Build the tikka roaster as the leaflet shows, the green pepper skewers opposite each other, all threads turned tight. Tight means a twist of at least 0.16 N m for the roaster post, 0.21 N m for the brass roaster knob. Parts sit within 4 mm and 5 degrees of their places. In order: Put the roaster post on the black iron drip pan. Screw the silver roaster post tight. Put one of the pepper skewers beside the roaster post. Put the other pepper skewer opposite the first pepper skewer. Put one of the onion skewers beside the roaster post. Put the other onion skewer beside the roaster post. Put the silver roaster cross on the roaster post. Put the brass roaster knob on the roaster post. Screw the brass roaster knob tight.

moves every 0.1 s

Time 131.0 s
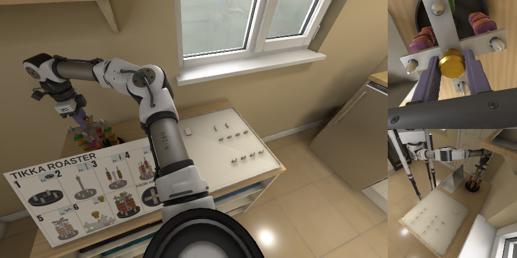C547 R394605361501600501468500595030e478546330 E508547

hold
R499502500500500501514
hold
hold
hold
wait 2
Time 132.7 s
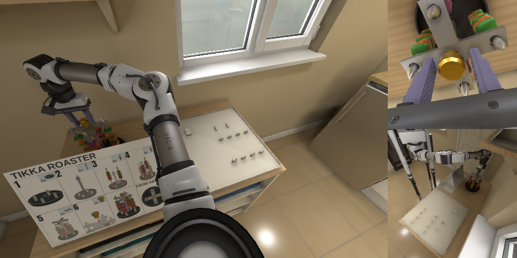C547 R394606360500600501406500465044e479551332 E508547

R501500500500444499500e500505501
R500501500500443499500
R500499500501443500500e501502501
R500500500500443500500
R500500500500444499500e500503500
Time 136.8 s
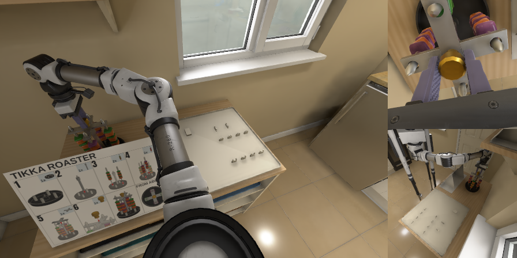C547 R394606360501600501520500402030e479555332 E508547

R500500500500557501500e503495499
R500500500500556501500
R500500500500556501500
R500500500500557501500e504494499
R500500500500557501500
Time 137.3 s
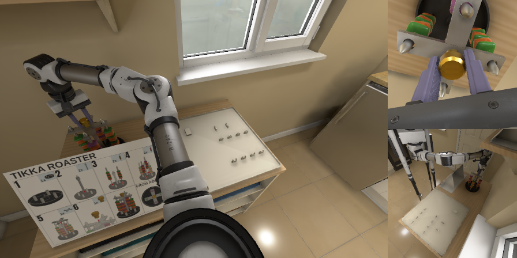C547 R394606360501600500435501424030e479553332 E508547

R500500500500557501500
R500500500500556501500e502494499
R500500500500556501500
R500500500500557501500e501492498
R500500500500557501500
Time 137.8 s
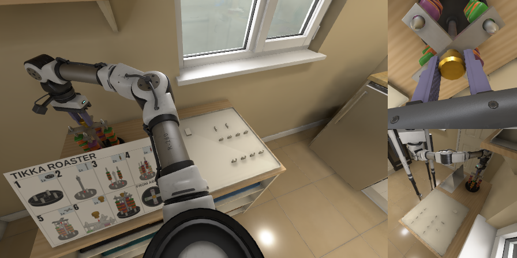C547 R394606361501600500403500524030e479550331 E508547

R500500500501557501500e501492498
R500500500501556501500
R500500500500556501500e501492498
R500500500500545501500
R500500500501523501500
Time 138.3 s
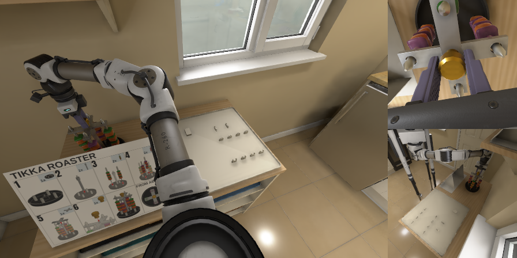C547 R394606361500600500463500593030e479546330 E508547

hold
hold
R500500500501500500514
hold
hold
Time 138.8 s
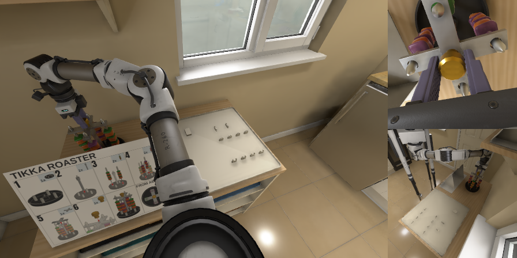C547 R394606360500600501468500595030e479546330 E508547

hold
hold
hold
R500500500500497500500
R500500500500478500500
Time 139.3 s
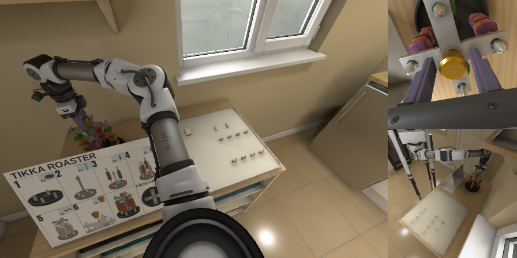C547 R394606360500600501464499593044e479546330 E508547

R500500500500457500500e501505502
R500500501500446500500
R500500500500444500500e500504502
R500501500500444499500
R500500500501443499500
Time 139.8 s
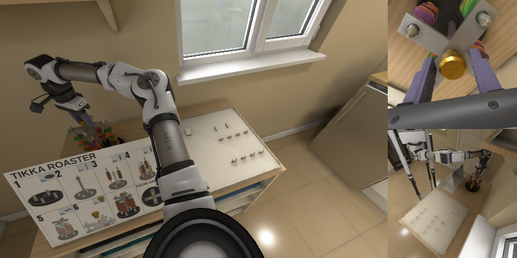C547 R394606360500600501403500525044e479549331 E508547

R500500500500443500500e501507502
R500500501500444500500
R500500500500444500500e500503501
R500500500501443499500
R500500500501443499500
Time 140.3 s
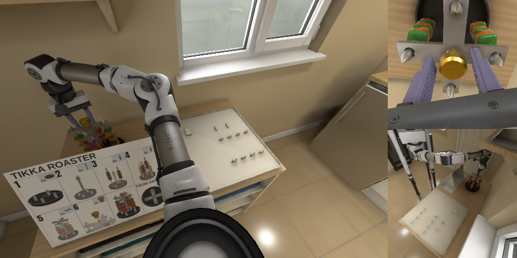C547 R394606361500600501428501431044e480552332 E508547

R500500500500444499500e500506501
R500500500500444500500
R500500500500443500500e500503501
R500501500500443499500
R500500500501444499500e499503500
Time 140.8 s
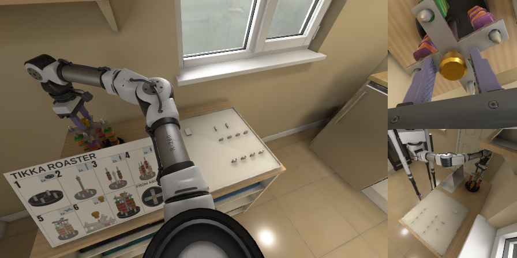C547 R394606361500600501520500402044e479555333 E508547

R500500500501444500500
R500500500500444500500e500504501
R500500500500443500500
R500500500501443500500e500501501
R501501500501443499500
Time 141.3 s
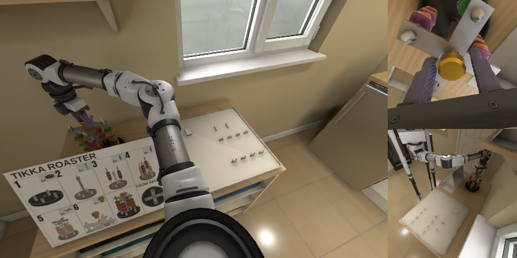C547 R394606361500600501593501464044e480557333 E508547

R500500500501444499500e498501500
R499500499500444499500
R500499500500444500500e499502501
R500500500500443500500
R501500501500447500500e502501500
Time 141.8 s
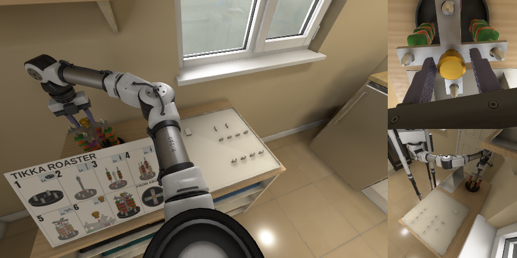C547 R394606361500600501586500551044e479559333 E508547

R500501500500466500500
R500500500500487500500
R500500500500498500500
R500500500500500500460
R500500500500500500460
R500500500500500500460
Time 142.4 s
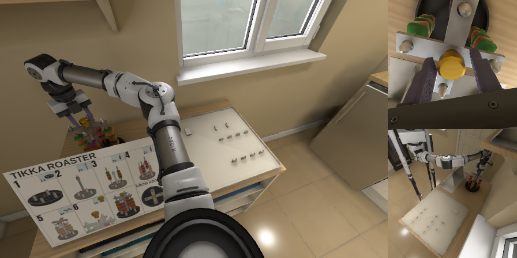C547 R394606361500600501566500575044e479558333 E508547

R500500500500500500460
R500500500500500500469
hold
R500500500500504500500
R500500500500523500500
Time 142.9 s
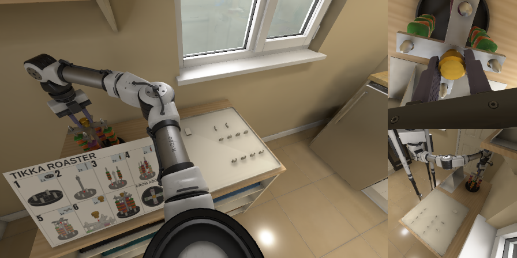C547 R394606360500600501568500574030e479558333 E508547

R500500500500543500500e499499500
R500500500500554500500
R500500500500556500500e500495499
R500500500500556501500
R500500501500557501500e502494499
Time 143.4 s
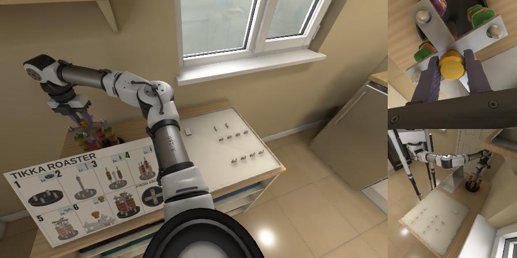C547 R394606360500600501600500494030e479558333 E508547

R500500501500557501500
R500500500500557501500
R500500500500556501500e502497500
R501500500500556501500
R501500500500557501500e503495500
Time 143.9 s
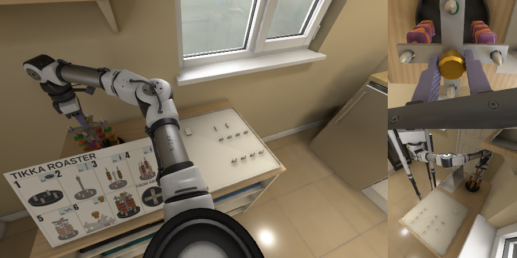C547 R394606360501600501549500413030e479556333 E508547

R501500500500557501500
R501500500500557501500e502496500
R501500500500556501500
R501500500500556501500e502493499
R501500500500557501500
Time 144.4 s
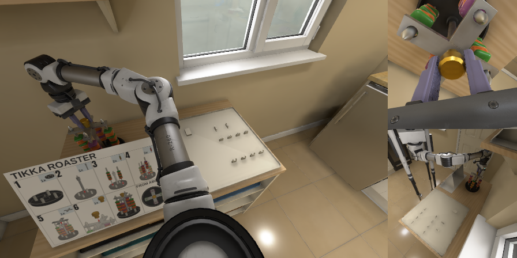C547 R394606360500600500461501408030e479554332 E508547

R501500500500557501500
R501500500500556501500e501495500
R500500500500556501500
R500500500500557501500e501491498
R500500500500557501500
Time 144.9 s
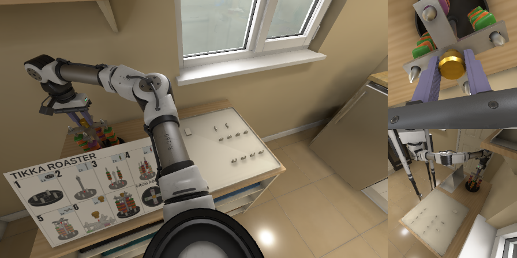C547 R394606361500600501400500494030e479551332 E508547

R500500499500557501500
R500500500500556501500e501492498
R500500500500556501500
R500500500500557501500
R500500500500553501500e501493498
